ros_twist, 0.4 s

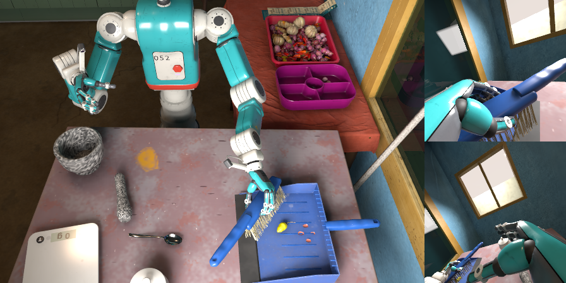R 374 -120 288, 33 94 -11, 94 -32 12, 63, tips 10 -8 81, 14 69 82, 3 70 83, -8 70 80, -19 69 68. L 571 225 101, 68 -25 -69, -60 -73 -33, 31, tips 11 -7 82, 13 -48 83, 2 -48 83, -8 -44 80, -18 -57 72. Camera 1009 118 860, -65 1 -76, 2 100 -1

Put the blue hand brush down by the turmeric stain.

right_twist: {linear: {x: 0.000, y: 0.000, z: 0.000}, angular: {x: 0.00, y: 0.00, z: 0.00}}
right_gripper: {position: 0.063}
right_thumb: {thumb_x: 0.000, thumb_y: 0.000, thumb_z: 0.000}
right_index: {index_x: 0.000, index_y: 0.000, index_z: 0.000}
right_middle: {middle_x: 0.000, middle_y: 0.000, middle_z: 0.000}
right_ring: {ring_x: 0.000, ring_y: 0.000, ring_z: 0.000}
right_little: {little_x: 0.000, little_y: 0.000, little_z: 0.000}
left_twist: {linear: {x: -0.135, y: -0.109, z: 0.006}, angular: {x: -0.10, y: 0.09, z: -0.55}}
left_gripper: {position: 0.016}
left_thumb: {thumb_x: 0.000, thumb_y: 0.000, thumb_z: 0.000}
left_index: {index_x: 0.000, index_y: 0.000, index_z: 0.000}
left_middle: {middle_x: 0.000, middle_y: 0.000, middle_z: 0.000}
left_ring: {ring_x: 0.000, ring_y: 0.000, ring_z: 0.000}
left_little: {little_x: 0.000, little_y: 0.000, little_z: 0.000}
